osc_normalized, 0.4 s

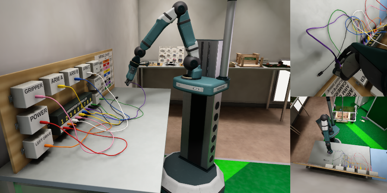R 367 -315 155, -14 -68 -72, 74 41 -53, 2, tips 18 34 106, 19 56 108, 7 45 63. Base. Camera 1203 758 491, -65 -69 -31, -73 69 -1

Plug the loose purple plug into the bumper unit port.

[0.569, -0.123, 0.018, -0.023, 0.042, 0.227, 1.00, 0.000, 0.000, 0.000, 0.000, 0.000, 0.000, 0.000, 0.000, 0.000, 0.000, 0.000, 0.000]
